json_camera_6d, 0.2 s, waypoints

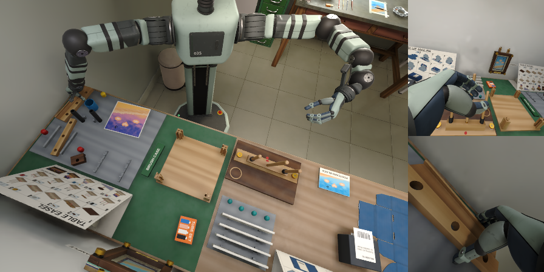R -713 -218 1108, -3 42 91, -91 -38 15, 77, tips 12 -6 105, 18 83 106, 3 85 105, -11 85 102. L 377 -87 700, -89 15 44, 7 -89 44, 20, tips 12 -23 105, 18 -55 105, 3 -55 105, -10 -56 102. Base. Camera 962, 3 -42 -91
{"right": {"position": [-0.713, -0.218, 1.108], "rotation": [-0.406, 0.825, -0.394, -0.913, -0.380, 0.148], "gripper": 0.077, "thumb": [0.012, -0.006, 0.105], "index": [0.018, 0.083, 0.106], "middle": [0.003, 0.085, 0.105], "ring": [-0.011, 0.085, 0.102]}, "left": {"position": [0.377, -0.087, 0.700], "rotation": [-0.456, -0.421, -0.784, 0.066, -0.894, 0.442], "gripper": 0.020, "thumb": [0.012, -0.023, 0.105], "index": [0.018, -0.055, 0.105], "middle": [0.003, -0.055, 0.105], "ring": [-0.010, -0.056, 0.102]}, "base": [0.000, 0.000, 0.000]}

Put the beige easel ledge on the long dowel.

{"right": {"position": [-0.713, -0.218, 1.108], "rotation": [-0.406, 0.827, -0.389, -0.913, -0.380, 0.147], "gripper": 0.067, "thumb": [0.013, 0.001, 0.105], "index": [0.018, 0.082, 0.105], "middle": [0.004, 0.077, 0.105], "ring": [-0.011, 0.078, 0.102]}, "left": {"position": [0.377, -0.087, 0.700], "rotation": [-0.456, -0.421, -0.784, 0.066, -0.894, 0.442], "gripper": 0.019, "thumb": [0.012, -0.023, 0.105], "index": [0.018, -0.056, 0.105], "middle": [0.003, -0.055, 0.105], "ring": [-0.010, -0.056, 0.102]}, "base": [0.000, 0.000, 0.000]}
